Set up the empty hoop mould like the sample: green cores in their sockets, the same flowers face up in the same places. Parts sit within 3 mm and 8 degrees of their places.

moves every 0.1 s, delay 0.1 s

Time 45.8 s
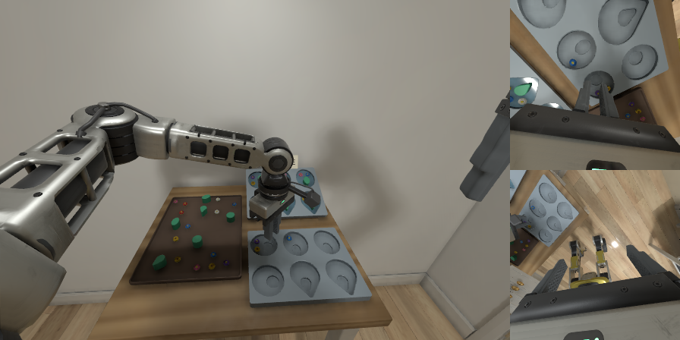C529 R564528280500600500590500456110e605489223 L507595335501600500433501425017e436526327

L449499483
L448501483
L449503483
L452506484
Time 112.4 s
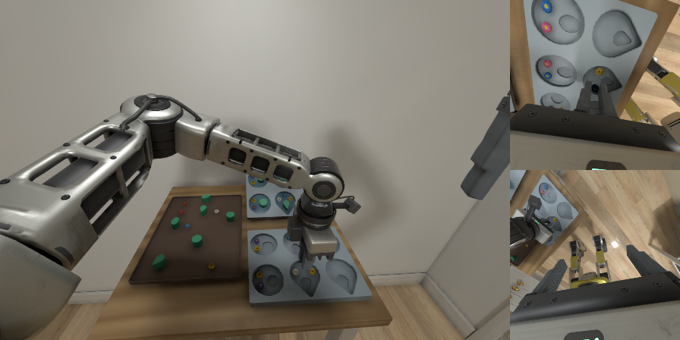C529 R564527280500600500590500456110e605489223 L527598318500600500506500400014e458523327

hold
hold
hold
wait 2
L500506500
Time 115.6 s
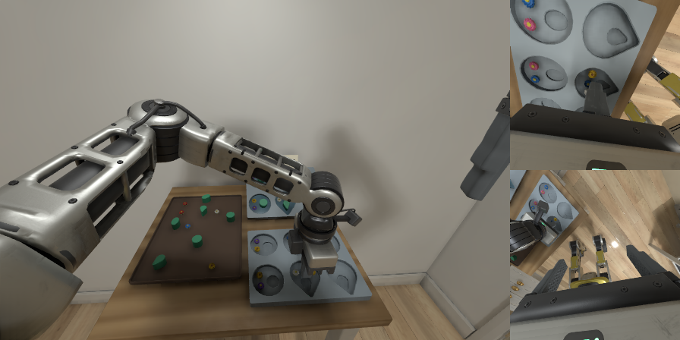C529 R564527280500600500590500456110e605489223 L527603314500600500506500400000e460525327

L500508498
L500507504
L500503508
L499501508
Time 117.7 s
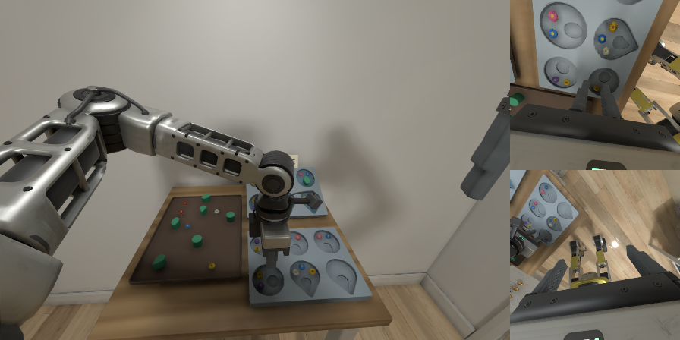C529 R564527280500600500590500456110e605489223 L505595318500600500506500400023e435520326

L451503505
L454505505
L459508505
L471511504
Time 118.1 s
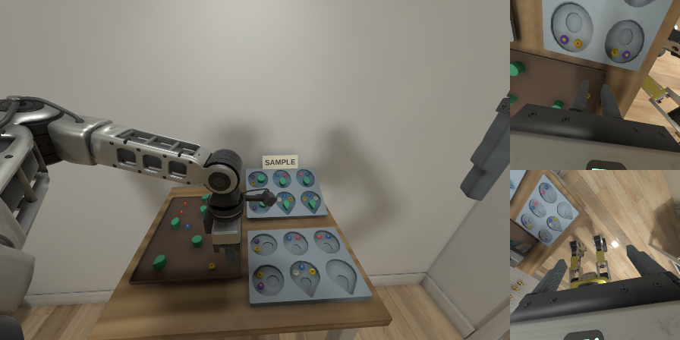C529 R564527280500600500590500456110e605489223 L484596321500600500506500400023e413524318

L483511502
L493507501
L498503500
hold
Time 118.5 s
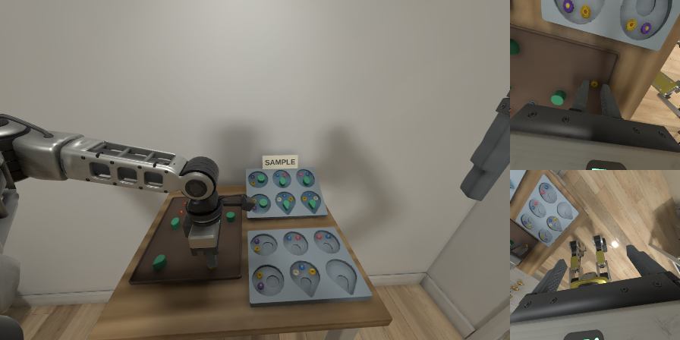C529 R564527280500600500590500456110e605489223 L475600322500600500506500400023e405527313

hold
hold
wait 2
L500505500
L500511499
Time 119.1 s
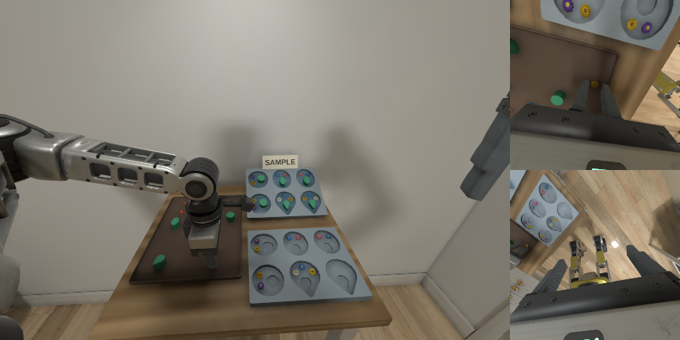C529 R564527280500600500590500456110e605489223 L475600322500600500506500400023e405527313

L500514499
L500513500
L500509500
L500505500
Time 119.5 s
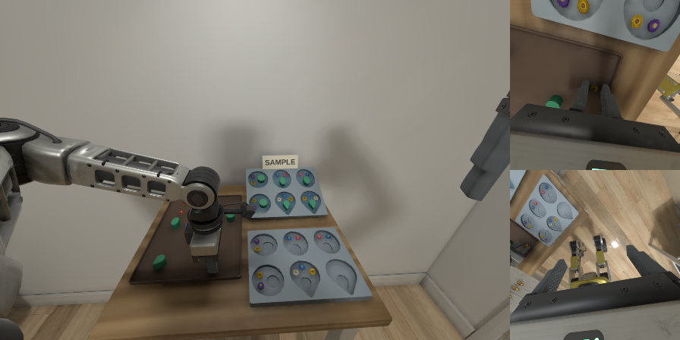C529 R564527280500600500590500456110e605489223 L475605322500600500506500400023e406529314

L500503500
L500501500
hold
hold
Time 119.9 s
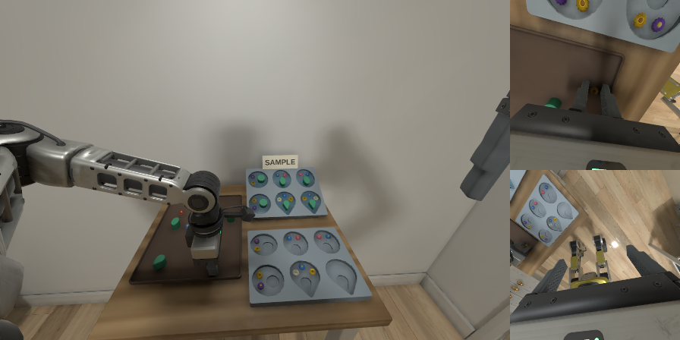C529 R564527280500600500590500456110e605489223 L475607322500600500506500400023e407530314

L500500500500500500490
hold
L500500500
hold
L500497500
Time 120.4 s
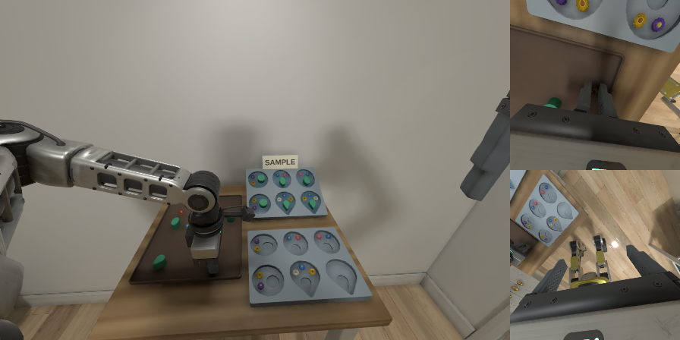C529 R564527280500600500590500456110e605489223 L475606322500600500506500400014e407530314

L500492500
L504488500500501500500
L509485500500502500500e508491504
L520483499500503500500e517487510
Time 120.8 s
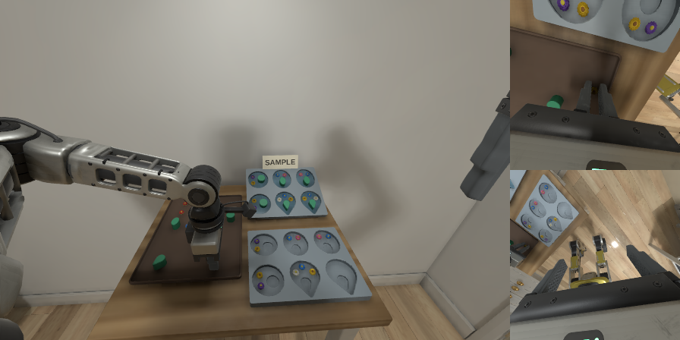C529 R564527280500600500590500456110e605489223 L476603322500600500505500400014e407529314

L534484498500504500500e531484517
L545487498500505500500
L549490498500505500500
L550493497500505500500
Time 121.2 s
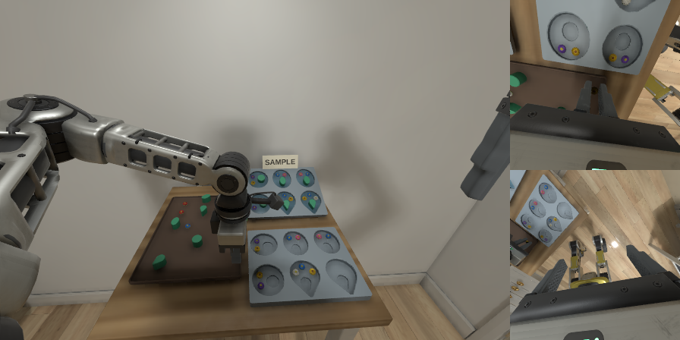C529 R564527280500600500590500456110e605489223 L492596321500600500498500400014e419522321

L550495497500505500500
L551496497500505499500e550496509
L551498497500505499500e550497505
L551500497500505499500e550500502
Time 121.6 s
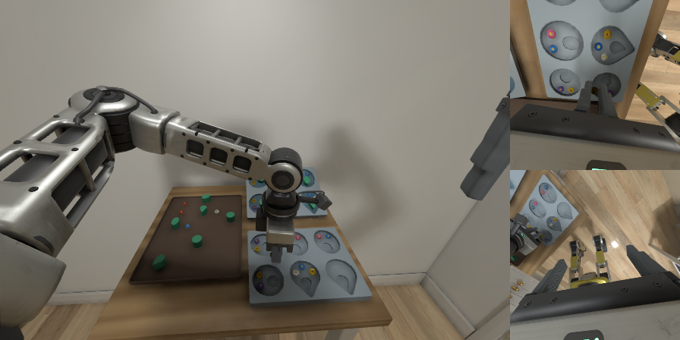C529 R564527280500600500590500456110e605489223 L514594320500600500491500400014e442520327

L551501497500505500500
L549503497500505500500
L546506497500505499500
L537508498500504499500
